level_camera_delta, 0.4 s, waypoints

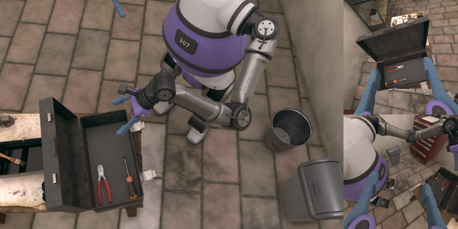R -70 791 818, 68 60 -42, -64 20 -74, 100. L -100 919 432, -69 71 -17, -24 0 97, 100. Camera 1326, 8 90 44, 100 -9 0

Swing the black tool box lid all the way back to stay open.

done
